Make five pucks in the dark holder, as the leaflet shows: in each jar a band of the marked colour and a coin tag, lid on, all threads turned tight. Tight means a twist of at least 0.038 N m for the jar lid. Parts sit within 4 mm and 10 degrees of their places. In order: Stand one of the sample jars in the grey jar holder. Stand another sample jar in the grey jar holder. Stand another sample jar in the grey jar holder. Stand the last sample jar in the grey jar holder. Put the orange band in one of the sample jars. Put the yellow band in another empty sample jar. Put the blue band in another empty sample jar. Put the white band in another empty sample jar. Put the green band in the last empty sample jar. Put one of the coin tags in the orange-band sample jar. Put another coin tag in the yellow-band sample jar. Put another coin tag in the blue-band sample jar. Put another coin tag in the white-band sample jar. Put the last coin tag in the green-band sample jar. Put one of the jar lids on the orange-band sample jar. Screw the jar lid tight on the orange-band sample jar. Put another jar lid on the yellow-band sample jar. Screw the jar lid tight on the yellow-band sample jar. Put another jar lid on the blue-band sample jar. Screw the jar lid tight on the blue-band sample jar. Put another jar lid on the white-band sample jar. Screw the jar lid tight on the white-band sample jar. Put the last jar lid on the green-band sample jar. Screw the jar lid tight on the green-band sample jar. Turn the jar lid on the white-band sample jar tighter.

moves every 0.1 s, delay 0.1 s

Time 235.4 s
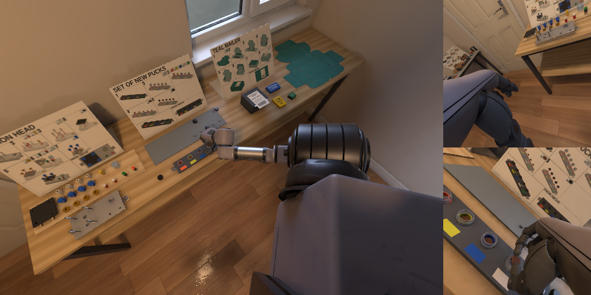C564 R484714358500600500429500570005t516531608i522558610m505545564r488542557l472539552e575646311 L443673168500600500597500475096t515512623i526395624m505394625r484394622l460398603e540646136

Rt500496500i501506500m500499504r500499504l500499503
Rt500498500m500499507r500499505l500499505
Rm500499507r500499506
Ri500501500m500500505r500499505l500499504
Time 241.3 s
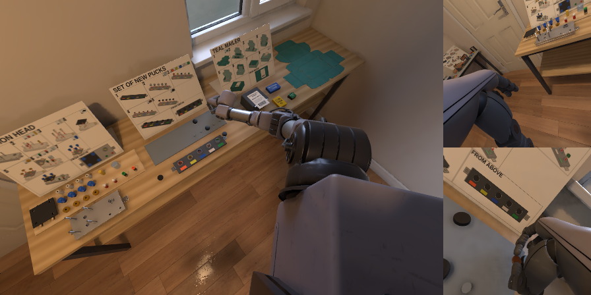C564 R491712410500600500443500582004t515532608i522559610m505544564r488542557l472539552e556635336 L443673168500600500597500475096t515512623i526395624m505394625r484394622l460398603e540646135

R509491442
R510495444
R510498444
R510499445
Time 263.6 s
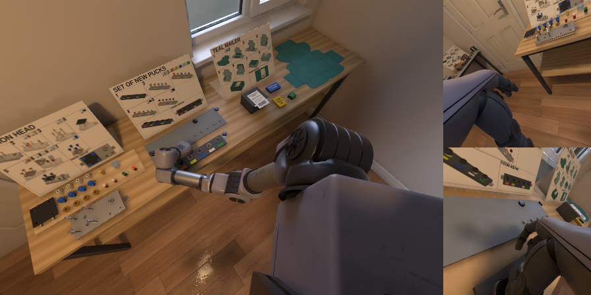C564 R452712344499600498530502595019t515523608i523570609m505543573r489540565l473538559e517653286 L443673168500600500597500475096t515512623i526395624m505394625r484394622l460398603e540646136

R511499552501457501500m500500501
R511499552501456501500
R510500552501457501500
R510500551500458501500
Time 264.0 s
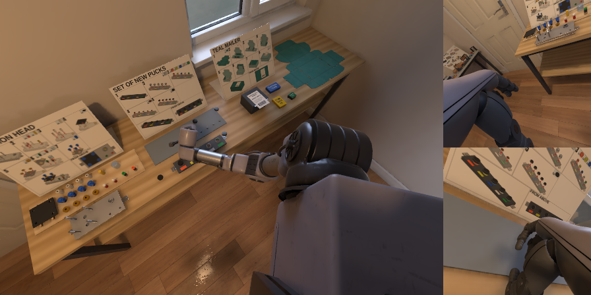C564 R457712367500600499466501594019t515523608i523570609m505543574r489540566l473538559e535654303 L443673168500600500597500475096t515512623i526395624m505394625r484394622l460398603e540646135

R510500551500458501500
R510501546500462501500
R508503540500467501500
R507504536500470501500
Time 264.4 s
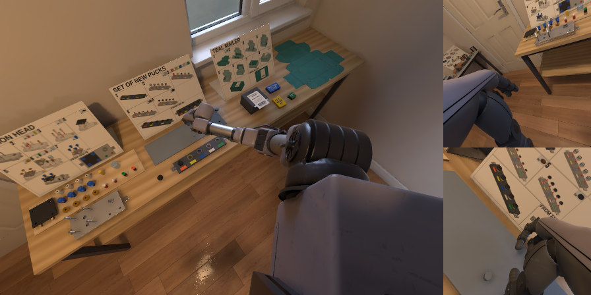C564 R461712387501600499419501558019t515523608i523570609m505543574r489540566l473538559e544645325 L443673168500600500597500475096t515512623i526395624m505394625r484394622l460398603e540646135

R506506533500473500500
R505506527500479500500
R502503514500489501500
hold
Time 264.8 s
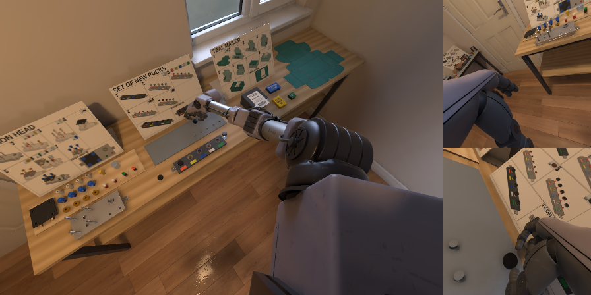C564 R463715401500600500404500526019t515523608i523570609m505543574r489540566l473538559e534635337 L443673168500600500597500475096t515512623i526395624m505394625r484394622l460398603e540646136

hold
hold
R497504497
R496508494
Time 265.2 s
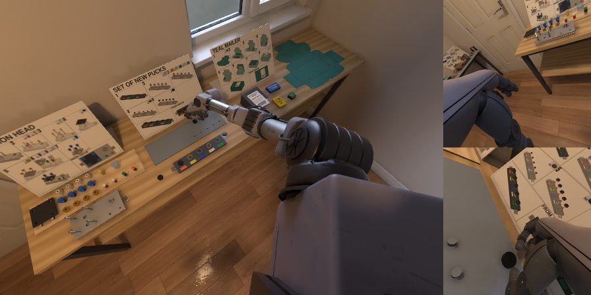C564 R463715401500600500403500526019t515523608i523570609m505543574r489540566l473538559e533634338 L443673168500600500597500475096t515512623i526395624m505394625r484394622l460398603e540646136

R497510495
R500511499
R500507500
R500503500
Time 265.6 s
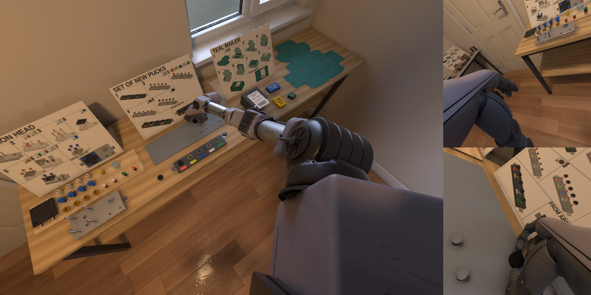C564 R462719399500600500403500526018t515523608i523570609m505543574r489540566l473538559e529635336 L443673168500600500597500475096t515512623i526395624m505394625r484394622l460398603e540646136

Ri500501501
hold
Rt501501501i500499501
Rt500505501i499496501
hold
R501503499i500495500
Rt500498500i500499500
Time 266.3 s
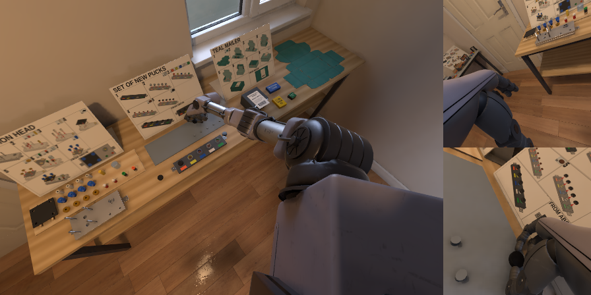C564 R462719399500600500403500526014t515526608i523566609m505543574r489540566l473538559e529635336 L443673168500600500597500475096t515512623i526395624m505394625r484394622l460398603e540646136

Rt501501499i500497499m500500498r500500499l500500499
Rt501505498i500494497m500500497r500500497l500500497
Rt501507498i500493497m500500497
Rt501508499i500493498m500500497r500500497l500500498
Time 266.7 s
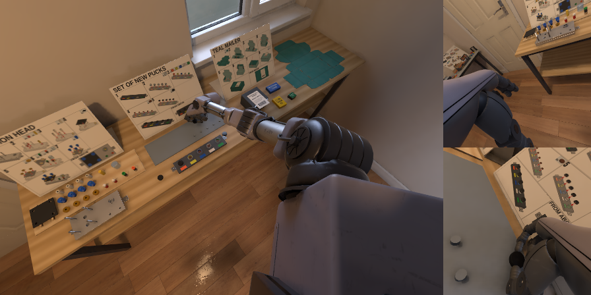C564 R462719399500600500403500526012t515526607i523565608m505544572r489540564l473538557e528635336 L443673168500600500597500475096t515512623i526395624m505394625r484394622l460398603e540646136

Rm500500497r500500497l500500498
Ri499492498m500500497l500500498
Rt501507498m500500497r500500497l500500498
R501503499
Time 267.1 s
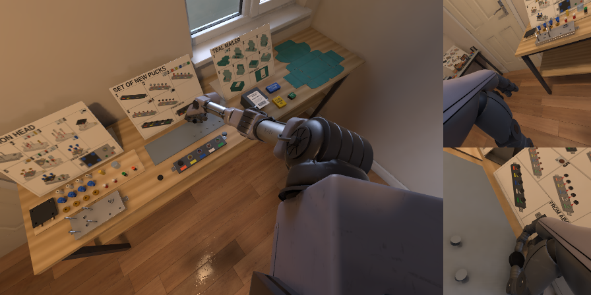C564 R462719399500600500403500526012t515527608i522564609m505544568r489540560l473538555e528635336 L443673168500600500597500475096t515512623i526395624m505394625r484394622l460398603e540646136

R501504499m500500497r500501497l500501498
hold
Rt501508498m500500497l500501498
Rm500501498r500501499
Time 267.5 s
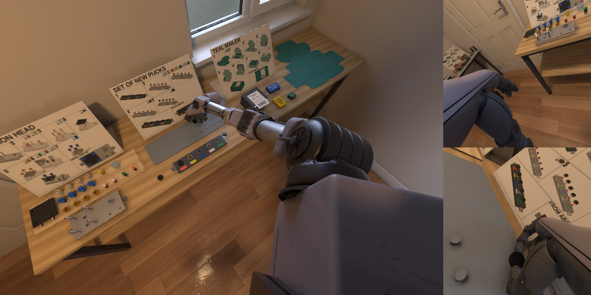C564 R462719399500600500403500526012t515526608i522564609m505544564r488541557l473539552e528634336 L443673168500600500597500475096t515512623i526395624m505394625r484394622l460398603e540646136

R501503498
R501500498m500501499r500501499l500501499
R501495497500498500500
R501487489500490501500
R500481480500480502500
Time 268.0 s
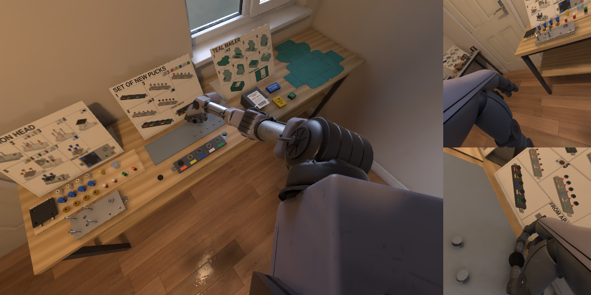C564 R462718398500600500403500524013t515527608i522564610m505545563r488542556l472540551e530635336 L443673168500600500597500475096t515512623i526395624m505394625r484394622l460398603e540646136

R499481469500470504500
R497484460501463505500
R497488455501459505500
R497493456501459505500
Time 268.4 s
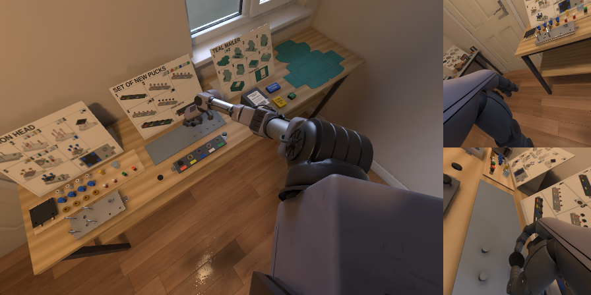C564 R461711386495600501402495482013t515527608i522564610m505545563r488542556l472540551e540634339 L443673168500600500597500475096t515512623i526395624m505394625r484394622l460398603e540646135

R496496456502458506500
R497498456503459506500
R497499455504459506500
R497500456505459505500
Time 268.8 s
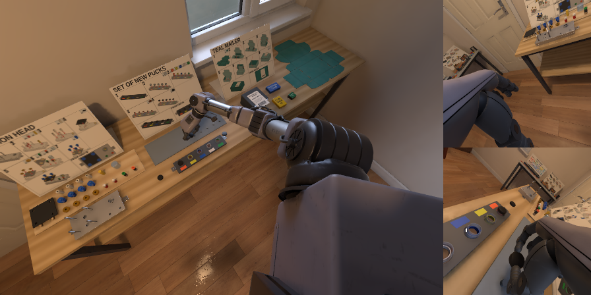C564 R460709366486599500432491428012t515527608i522564610m505545563r488542556l472540551e538636337 L443673168500600500597500475096t515512623i526395624m505394625r484394622l460398603e540646136

R496500456506458505500
R496500458506461505500
R497500463506467504500
R498500473505475503500
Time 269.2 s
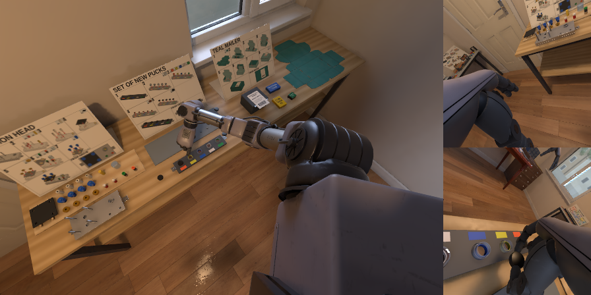C564 R458709347478598499486495401012t515527608i522564610m505545563r488542556l472540551e532641329 L443673168500600500597500475096t515512623i526395624m505394625r484394622l460398603e540646136

R499500486502486501500
hold
hold
hold
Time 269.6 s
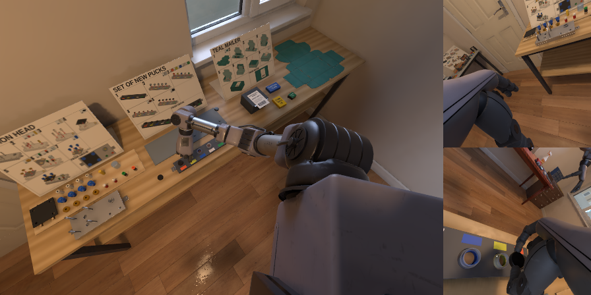C564 R458709340476597498510500400012t515527608i522564610m505545563r488542556l472540551e529644324 L443673168500600500597500475096t515512623i526395624m505394625r484394622l460398603e540646136

hold
hold
R506508500
R511515499
R508514499
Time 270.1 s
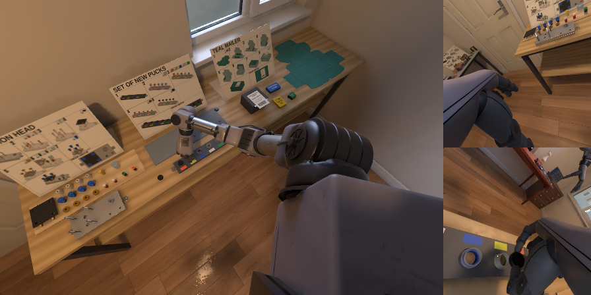C564 R458710340476597497510500400012t515527608i522564610m505545563r488542556l472540551e530644324 L443673168500600500597500475096t515512623i526395624m505394625r484394622l460398603e540646136

R502509499
R497505500
R496504500501500499500
R496503500501500493500
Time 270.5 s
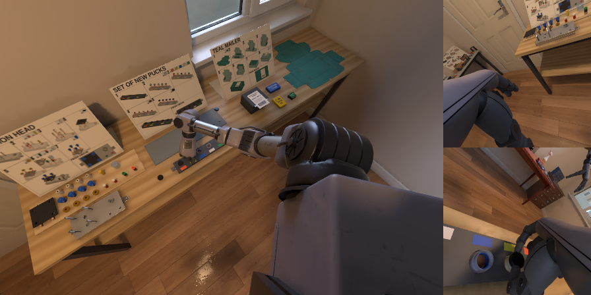C564 R460714340476597497510499400012t515527608i522564610m505545563r488542556l472540551e529645323 L443673168500600500597500475096t515512623i526395624m505394625r484394622l460398603e540646136

R497502500502500487500
R498502500502500485500
R499502499502500485500
R500501499501500490500
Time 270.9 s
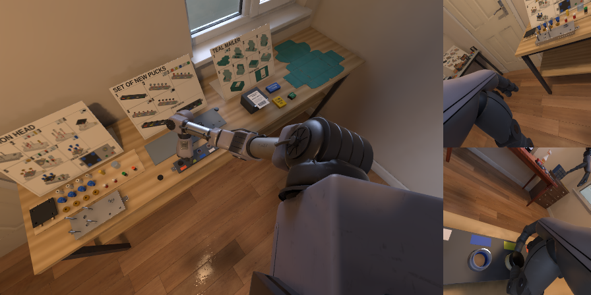C564 R460716340491600499510500400012t515527608i522564609m505545563r488542556l472540551e519644320 L443673168500600500597500475096t515512623i526395624m505394625r484394622l460398603e540646136

hold
hold
R500501499
Rt501506498i499495497r500501500
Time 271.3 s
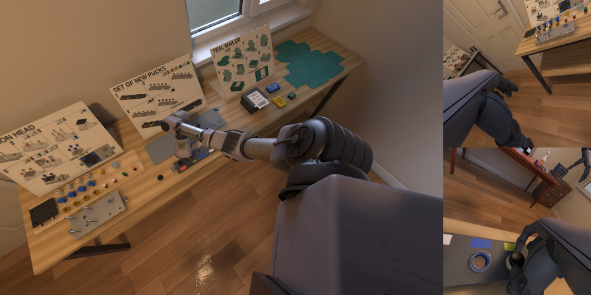C564 R460716340500600500510500400012t515527608i522563609m505545563r488542556l472540551e514642319 L443673168500600500597500475096t515512623i526395624m505394625r484394622l460398603e540646136

Rt501502499i500498499
Rt500499500i500500501r500499500
Ri500501500r500499500
Rt500499500
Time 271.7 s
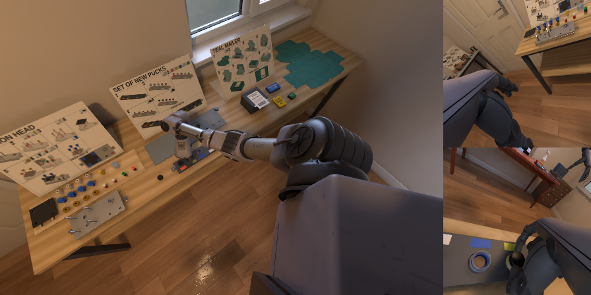C564 R460716340500600500510500400013t515526608i522565609m505545563r488543556l472540551e514642319 L443673168500600500597500475096t515512623i526395624m505394625r484394622l460398603e540646136

Rt500499500i500501500
Rt500497500i500503500
Rt500496500i501504500
Rt499496500i500503500
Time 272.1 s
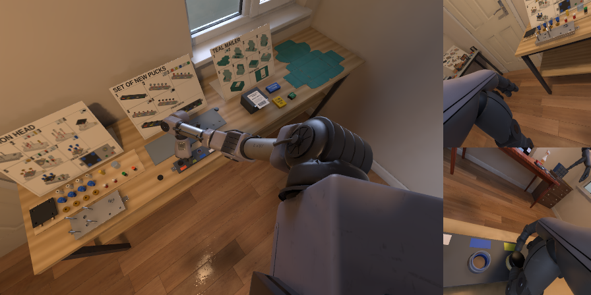C564 R460716340500600500510500400016t515524608i523566609m505545563r488542556l472540551e514642319 L443673168500600500597500475096t515512623i526395624m505394625r484394622l460398603e540646136

Rt500499500i500502500m500499504r500499503l500499503
Rt500502500m500498507r500499505l500499504
R499497500501500500500m500498507r500499505l500499504
R498495499502500500500i500499500m500500508r500499507l500498506
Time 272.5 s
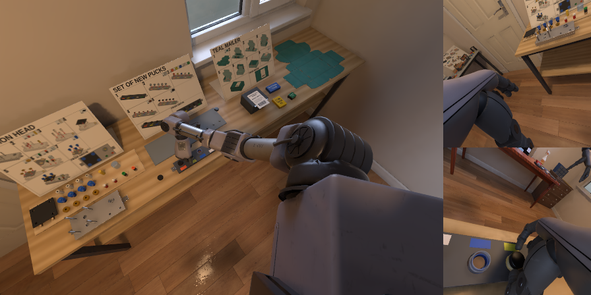C564 R460716340500600500510500400020t515521608i523570609m505544567r488541559l473539553e514642319 L443673168500600500597500475096t515512623i526395624m505394625r484394622l460398603e540646136

R499496499t501504500i500496500
hold
Rt500504500i499496500
Rt500498500i500496500
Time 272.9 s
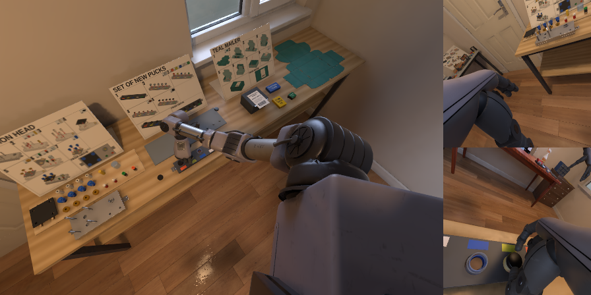C564 R460714339500600502510502400015t516525608i523567609m505543574r489540566l473537559e515643318 L443673168500600500597500475096t515512623i526395624m505394625r484394622l460398603e540646136

Ri500496500
Rt501501499i500498499
Rt501511497i499492496m500500497r500501498l500501498
Rt501516495i499488493r500500497l500500497
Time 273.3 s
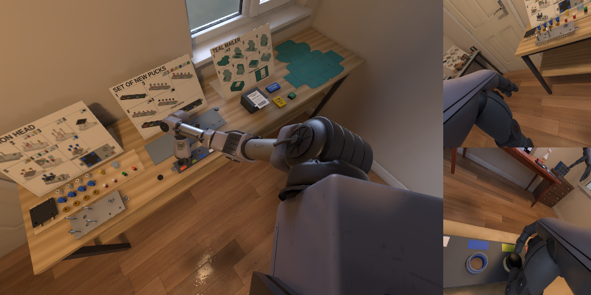C564 R460714339500600502510502400014t516524608i522563609m505544575r489540566l473537559e515643318 L443673168500600500597500475096t515512623i526395624m505394625r484394622l460398603e540646136

Rt501514496m500500497r500500497
R500501500500504500500t503516494i499486493m500500497r500500497l500500498
R500503500501524500500t504517493i499485492m500500497r500500497l500500498
R501504500501546501500i499484492m500500497r500500497l500500498
